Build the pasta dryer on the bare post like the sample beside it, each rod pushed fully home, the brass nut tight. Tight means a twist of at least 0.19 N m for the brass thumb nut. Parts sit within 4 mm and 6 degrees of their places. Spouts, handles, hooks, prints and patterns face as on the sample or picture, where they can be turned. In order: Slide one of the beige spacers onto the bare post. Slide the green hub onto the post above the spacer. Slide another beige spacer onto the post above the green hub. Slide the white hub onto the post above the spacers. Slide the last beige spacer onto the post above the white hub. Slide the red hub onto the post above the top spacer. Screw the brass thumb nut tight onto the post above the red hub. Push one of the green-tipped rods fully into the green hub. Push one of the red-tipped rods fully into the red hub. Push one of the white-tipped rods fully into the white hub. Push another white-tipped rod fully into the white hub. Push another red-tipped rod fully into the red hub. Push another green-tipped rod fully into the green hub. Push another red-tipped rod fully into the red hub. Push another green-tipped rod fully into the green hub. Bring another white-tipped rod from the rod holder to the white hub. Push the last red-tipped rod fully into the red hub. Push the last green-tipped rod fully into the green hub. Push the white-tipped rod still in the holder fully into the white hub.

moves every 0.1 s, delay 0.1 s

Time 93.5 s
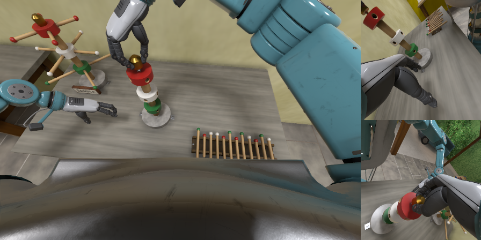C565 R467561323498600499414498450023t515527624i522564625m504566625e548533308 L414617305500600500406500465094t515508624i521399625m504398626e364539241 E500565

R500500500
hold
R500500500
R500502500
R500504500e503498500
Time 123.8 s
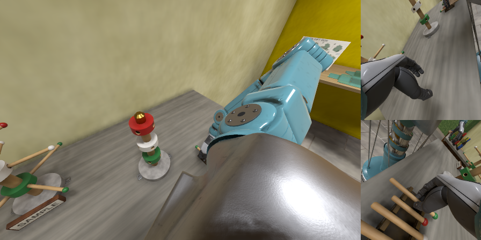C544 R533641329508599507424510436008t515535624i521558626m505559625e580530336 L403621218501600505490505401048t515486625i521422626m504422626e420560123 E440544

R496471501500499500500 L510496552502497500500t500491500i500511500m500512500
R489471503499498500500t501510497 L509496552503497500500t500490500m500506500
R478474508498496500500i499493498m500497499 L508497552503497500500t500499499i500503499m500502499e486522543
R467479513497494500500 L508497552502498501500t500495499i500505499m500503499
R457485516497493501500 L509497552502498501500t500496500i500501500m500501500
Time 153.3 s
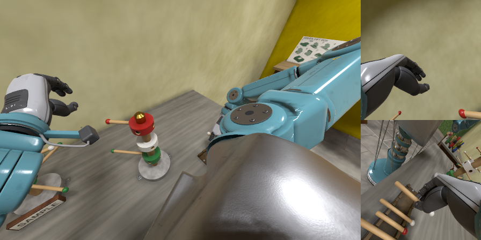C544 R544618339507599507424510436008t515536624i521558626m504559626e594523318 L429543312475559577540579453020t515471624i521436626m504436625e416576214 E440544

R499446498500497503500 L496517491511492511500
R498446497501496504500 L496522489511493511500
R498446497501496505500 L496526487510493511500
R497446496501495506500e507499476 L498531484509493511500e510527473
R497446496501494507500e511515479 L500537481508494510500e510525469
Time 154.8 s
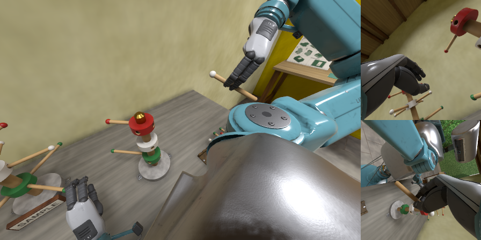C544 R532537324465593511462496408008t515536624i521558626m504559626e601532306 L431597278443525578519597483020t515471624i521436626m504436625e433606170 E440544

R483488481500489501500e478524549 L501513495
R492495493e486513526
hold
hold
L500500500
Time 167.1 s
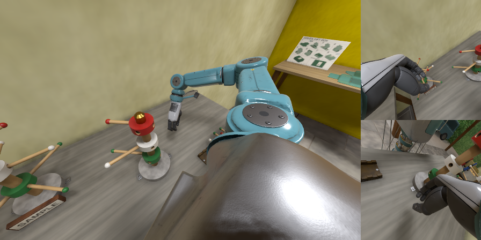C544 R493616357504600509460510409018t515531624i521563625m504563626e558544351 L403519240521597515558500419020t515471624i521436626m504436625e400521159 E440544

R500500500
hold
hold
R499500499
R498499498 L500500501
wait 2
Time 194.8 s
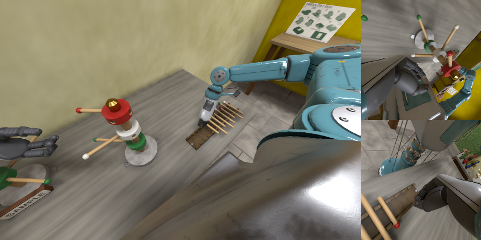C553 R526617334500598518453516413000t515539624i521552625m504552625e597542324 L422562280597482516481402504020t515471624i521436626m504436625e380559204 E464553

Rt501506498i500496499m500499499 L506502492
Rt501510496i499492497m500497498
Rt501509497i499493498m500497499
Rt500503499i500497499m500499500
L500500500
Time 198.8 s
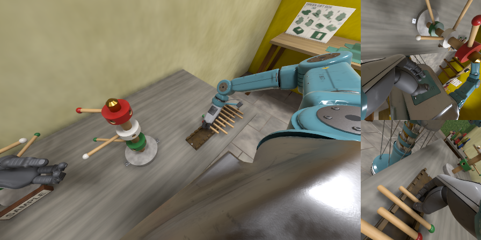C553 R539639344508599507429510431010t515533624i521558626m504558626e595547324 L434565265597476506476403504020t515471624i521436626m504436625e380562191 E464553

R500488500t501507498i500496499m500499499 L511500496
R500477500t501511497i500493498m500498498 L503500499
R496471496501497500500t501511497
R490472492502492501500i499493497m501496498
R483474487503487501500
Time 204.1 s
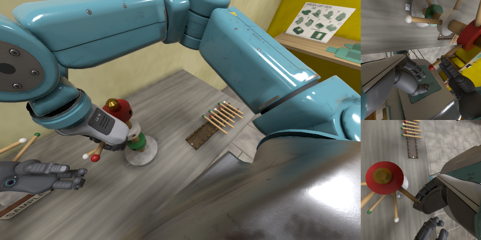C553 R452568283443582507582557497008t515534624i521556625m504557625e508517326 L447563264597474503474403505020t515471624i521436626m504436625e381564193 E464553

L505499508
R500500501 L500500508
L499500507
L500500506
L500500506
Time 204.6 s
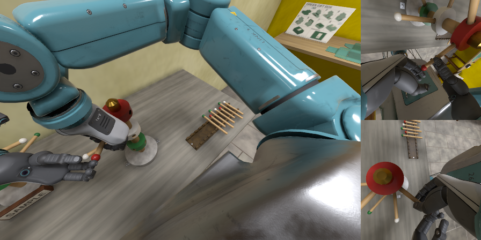C553 R452568283443582507582557497008t515534624i521556625m504557625e508517326 L450562268597474502474404505020t515471624i521436626m504436625e382565198 E464553

R500500501 L499500508
R500500502 L499500509
L499500509
R500500502
hold
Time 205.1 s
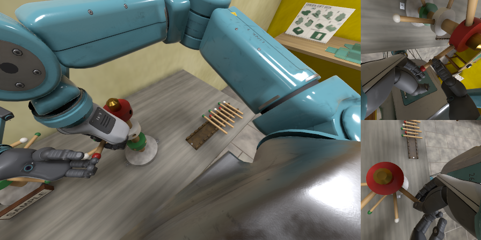C553 R452568284443582508582557497008t515534624i521556626m504557625e508517327 L450562270597475502474404507020t515471624i519436626m504436625e382566201 E464553

R500500501
Li502500499
hold
Rt501507498i500494498m500498499
Rt500502499i500498499m500499499 Li503499500
Rt500499500i500501500m500501500 Li503499501
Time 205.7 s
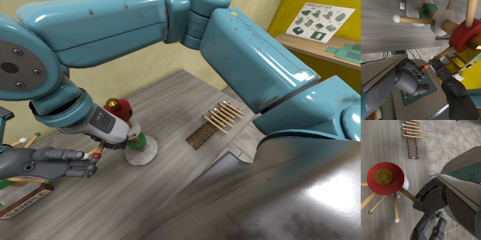C553 R452568284443582507582557497008t515534624i521557626m504557626e508517327 L450562270597475502474404507019t515471624i520436624m504436625e382566201 E464553

Rt500499500i500501500m500501500
Rt500498500i500502500m500502500 Li503500501
Rt500497500i500502500m500502500
Rt500494500i499507500m500507500 Li503501500
Ri500508500m500507500
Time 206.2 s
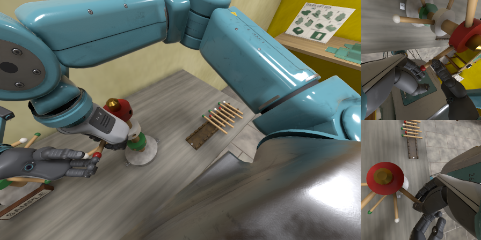C553 R452568284443582507582557497013t515532624i521559626m504560626e508517327 L450562270597475502475404507020t515471624i521435626m504436625e382566201 E464553

Li503501500
hold
hold
R500501503 L500500507i502500500
R501500503 L500499509
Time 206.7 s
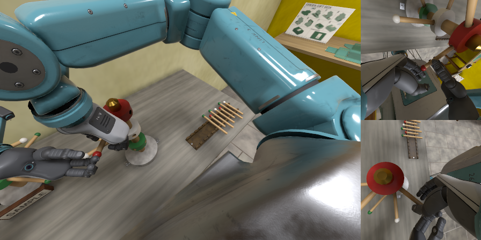C553 R452568284443582507582557497025t515527624i521567626m504567626e508517327 L450562270597475502474404507020t515471624i522436625m504436625e382566201 E464553

R504494504 L500499514
R508489504 L499500518
R509488504 L500500520i501499500
R508489503 L500499519
R505494503 L500499515
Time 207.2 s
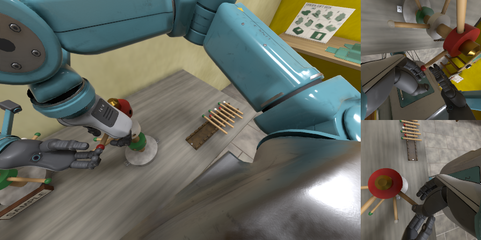C553 R455564285443582507582557497025t515527624i521567626m504567626e511515328 L450562275597475502474404507019t515471624i521436625m504436625e383566206 E464553

hold
hold
R500501503
Li503500501
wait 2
Li504501500
R501501504
R501501506
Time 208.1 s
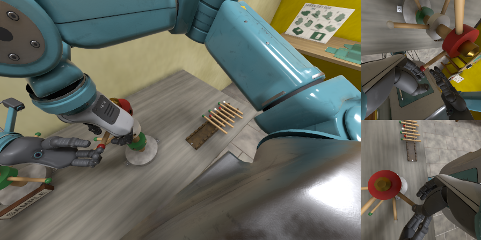C553 R456563286443582508582557497025t515527624i521567626m504567626e512515329 L450562276597475502475404508020t515471624i519435626m504436625e383566208 E464553

Li505501500
R500501505
hold
Li505501499
R501501504t500501501i500497500m500498500 L499500511i506502499
R507502507499503500500t500503500i500497499m500498499 L500500501
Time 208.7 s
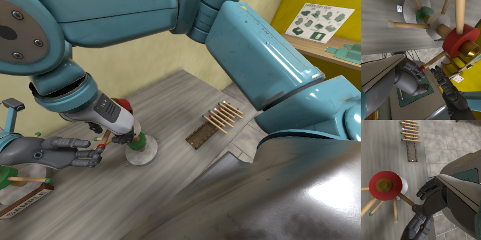C553 R456563286443582508582557497025t515527624i521567626m504567626e512515329 L450562276597475502475404508020t515471624i520436625m504436625e383566208 E464553

R514502512497508500500t501514496i499490497m500494498 L500500489
R521502517496512499500t500502500i500499500m500499500e525501513 L498501484i504500500
R527502518495515499500t501511497i500493498m500497499e531502514 L494502484
R530503518495517499500t502517494i500489496m500494498e535506515 L494501490i498499501
R531504520495518499500t499496501i500502501m500500501e539506514 L497501497i496499501
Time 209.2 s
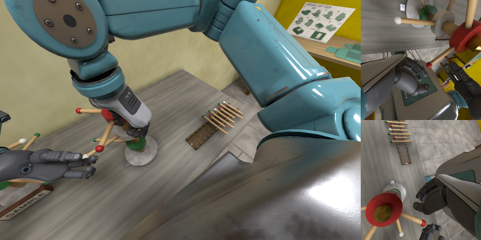C553 R466564293446583513580556478008t516537622i521559624m504562624e522516333 L449563269597474503474404506019t515471624i526437625m504436625e382566199 E464553

R531504521495518499500
R530505520495518499500 Li497500500
R528507519494518498500
R527509519494518498500i500501500
R526510519495518499500
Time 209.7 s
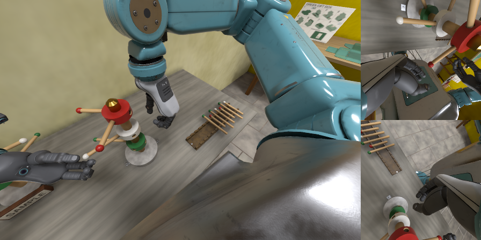C553 R482567304453586522568551447017t515531624i521563625m504563626e543521339 L448563268597474503474404505020t515471624i521436626m504436625e382566198 E464553

R526512518495518499500
R524513518495518498500
R523515518495518498500e534510496
R523516517495517498500e533509494 L500500500
R523517516495517499500
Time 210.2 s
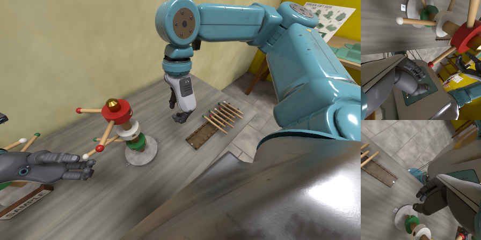C553 R496574315464589528546543422017t515530624i521563625m504563626e563527339 L448563268597474503474404505020t515471624i521436626m504436625e382566198 E464553

R522518517495518499500
R521519517495518498500
R520519516495518498500
R520520516495518498500
R521520516495518498500
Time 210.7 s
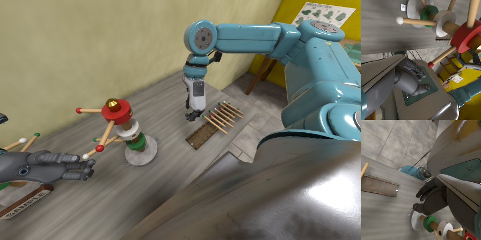C553 R508584324476593529519534408017t515530624i521563625m504563626e580534334 L448563268597474503474404505020t515471624i521436626m504436625e382566198 E464553

R521521516495518498500
R521521516495518499500
R521521516496518499500
R521521516496517498500
R521522516495517498500
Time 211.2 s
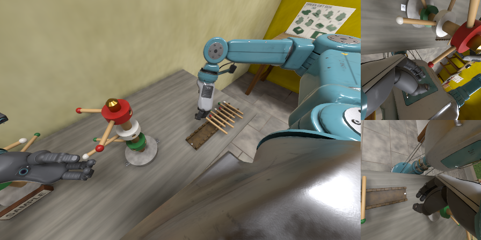C553 R520596332488596526487525404017t515530624i521563625m504563626e592538328 L448563268597474503474404505020t515471624i521436626m504436625e382566198 E464553

R521523516495518498500 L500500500
R521523515495518498500
R521523515495518498500
R522524515496518498500
R522525515496518498500
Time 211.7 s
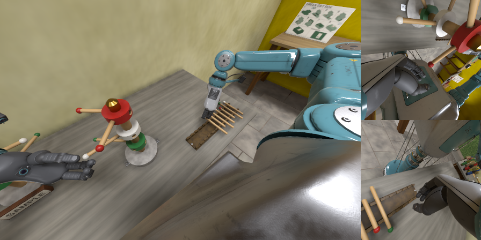C553 R532608341499598518457516411017t515530624i521563625m504563626e599541322 L448563268597474503474404505020t515471624i521436626m504436625e382565198 E464553

R522526515495518499500
R521528515495517499500
R521529515496516498500
R516526511497513498500
R510522507498509499500
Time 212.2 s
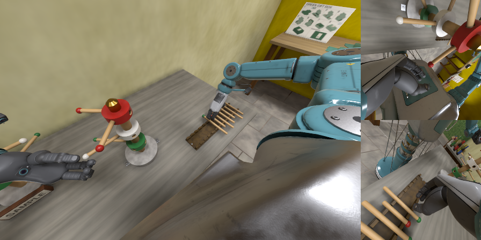C553 R543623348507599509431511428017t515530624i521563625m504563626e601542320 L448563268597474503474404505020t515471624i521436626m504436625e382565198 E464553

R505514504
hold
hold
hold
R500500500
hold
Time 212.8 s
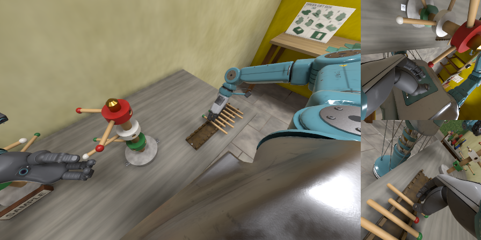C553 R545628350508599507428510432017t515530624i521563625m504563626e600544321 L448563268597474503474404505020t515471624i521436626m504436625e382565198 E464553

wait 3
R500499498
R500499497
hold
R499500499
hold
hold
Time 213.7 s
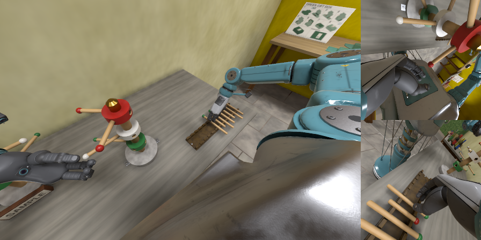C553 R545628349508599507427510432017t515530624i521563625m504563626e600544321 L448563268597474503474404505020t515471624i521436626m504436625e382566198 E464553

R500512500
R500524500
R500527500e490505508
R500521500
R500511500
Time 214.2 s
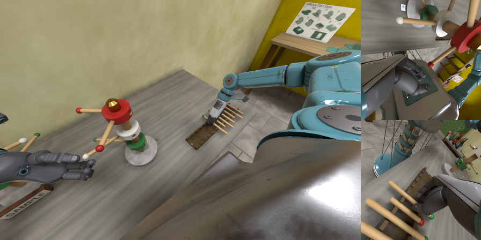C553 R545637349508599507428510432017t515530624i521563625m504563626e596546324 L448563268597474503474404505020t515471624i521436626m504436625e382565198 E464553

hold
hold
R500500500
Rt501502500i500498500m500497500 L500502499
Rt501505500i500495500m500494500 L497511495
L494523490
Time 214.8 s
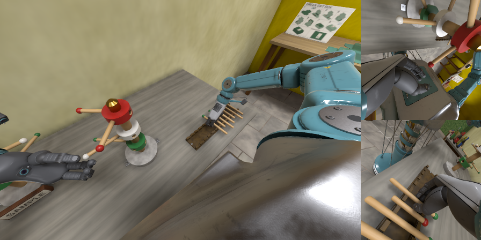C553 R545639349508599507427510432017t515531624i521563625m504562626e596547324 L448563268597474503474404505020t515471624i521436626m504436625e382566198 E464553

Rt500504500i500495500m500494499 L492535484
Rt500499500i500495500m500499499 L490544480
Rt500502499i500499499m500498499 L489548479
R501498500t500507498i500497498m500497498 L489549479
R501488500t501511497i499495498m500496499 L489549479e504504481
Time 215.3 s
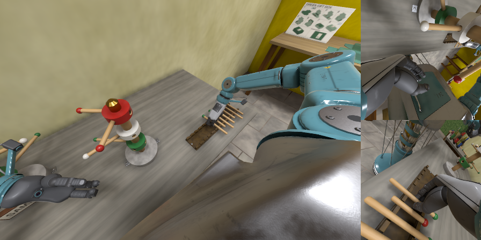C553 R545639349507599507428510432010t515533624i521558625m504558626e596547324 L443585259597474503474404505020t515471624i521436626m504436625e384571184 E464553

R500475501t501511497i499494498m500495498 L489548478
R498463501502500500500t501510497 L489546479
R496457501503498501500 L491543481
R493458502506495502500i500494498 L497534486
R489465504510493503500 L502523492
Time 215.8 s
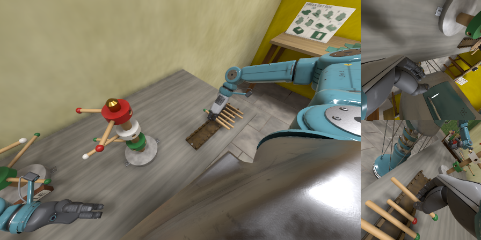C553 R545624349507599510428512431008t515535624i521558625m504557626e601542320 L438607249597474503474404505020t515471624i521436626m504436625e387573178 E464553

R487474505512492504500 L503512496
R485483506514491504500
R484491506515490504500
R482495507516489505500
R482499506517489506500
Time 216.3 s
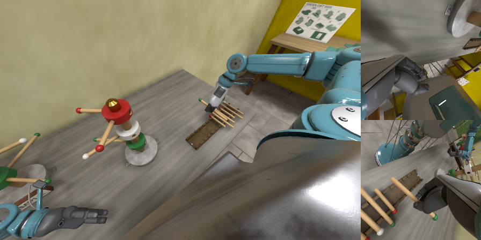C553 R537611352497594533438524425008t515535624i521558625m504557626e605540316 L439614246597474503474404505020t515471624i521436626m504436625e388575178 E464553

R482503504518488506500
R482505500517488506500
R481506497517488506500
R480506494517489506500
R479507491516488506500
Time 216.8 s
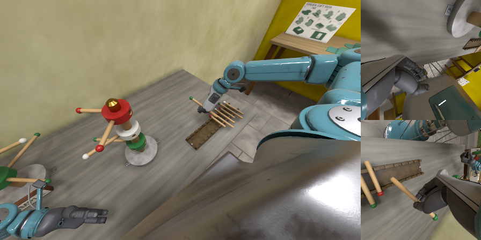C553 R526612355477578558451543424008t515535624i521558625m504557626e605540315 L439614246597474503474404505020t515471624i521436626m504436625e388575177 E464553

R479508487516488507500
R479509484516488507500
R478509481516488507500
R477510479516487507500
R476511476516487507500
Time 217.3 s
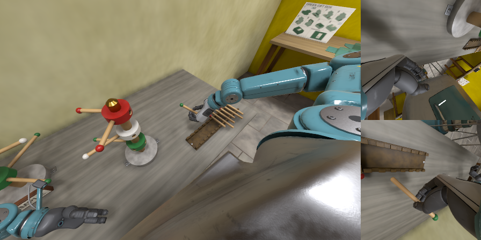C553 R514615348455554571461560430008t515535624i521558625m504557626e605542316 L439614246597474503474403505020t515471624i521436626m504436625e388575178 E464553

R476511474515487508500
R476511472515487508500
R476511471515487507500
R474510469515487507500
R473508467516487508500
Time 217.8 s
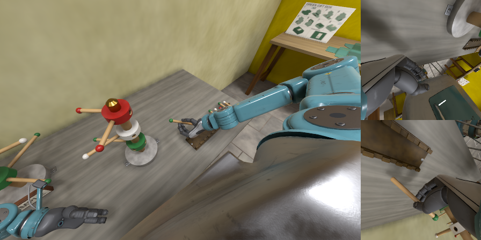C553 R500621333432526568468573440008t515535624i521558625m504557626e599550321 L439614246597474503474403505020t515471624i521436626m504436625e388575178 E464553

R473508464516487508500
R472507463516487507500e477533504
R471505461517487506500
R470503459517488506500
R471503458516488505500
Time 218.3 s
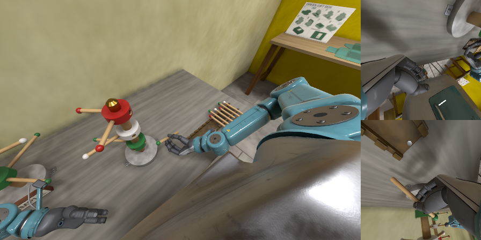C553 R484624313415498553470584456008t515535624i521558625m504557626e587568323 L439614246597474503474403505020t515471624i521436626m504436625e388575177 E464553

R471501457516489504500
R472499457516490503500e466530495
R472497456515490503500e464528494
R472495457515490503500
R472495457515491502500
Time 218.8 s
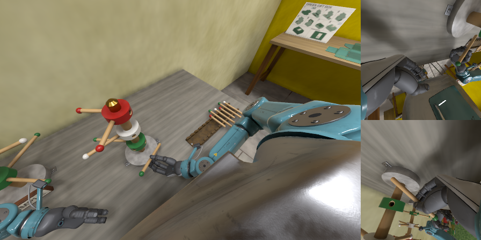C553 R469623288408478532469592476008t515535624i521558625m504557626e570586320 L439614246597474503474404505020t515471624i521436626m504436625e388575178 E464553

R472495461515491502500
R473494466515491503500
R477495479513492502500
R483497492509494501500e480499503
R489498505506496501500t499510497
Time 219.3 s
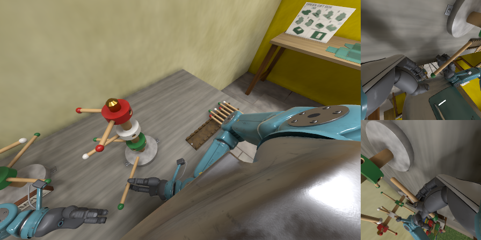C553 R455619269406467509467594497008t515535624i521558625m504557626e552596314 L439614246597474503474404505020t515471624i521436626m504436625e388575178 E464553

R494498515503497501500
R498499513501499500500
R500500506
hold
hold
